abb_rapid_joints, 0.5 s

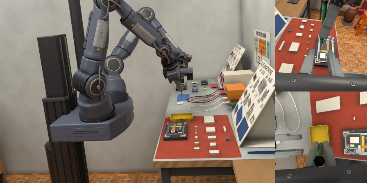R joints -48 28 -25 116 24 24 6, 418 17 964, 25 41 -88, 1 -91 -42, 8. L joints 21 35 11 111 47 57 45, 421 84 957, 0 -91 -42, -100 -1 2, 24. Torso joints 506. Base. Camera 487 -1441 1286, -18 96 -22, 98 16 -10
T_ROB_R: MoveAbsJ [-47.6,28.4,-24.9,116.5,23.7,23.9,6.5], vmax, fine, tool0;
T_ROB_R: g_MoveTo 8.4;
T_ROB_L: MoveAbsJ [21.1,34.5,10.8,110.8,46.9,56.6,45.4], vmax, fine, tool0;
T_ROB_L: g_MoveTo 24.2;
Set_torso [505.6];
Set_base [0.0,0.0,0.0];

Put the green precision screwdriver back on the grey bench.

T_ROB_R: MoveAbsJ [-47.8,28.5,-25.1,116.5,23.7,23.9,6.7], vmax, fine, tool0;
T_ROB_R: g_MoveTo 6.6;
T_ROB_L: MoveAbsJ [17.1,38.5,13.7,113.0,52.1,48.1,43.9], vmax, fine, tool0;
T_ROB_L: g_MoveTo 19.2;
Set_base [0.1,0.1,0.0];
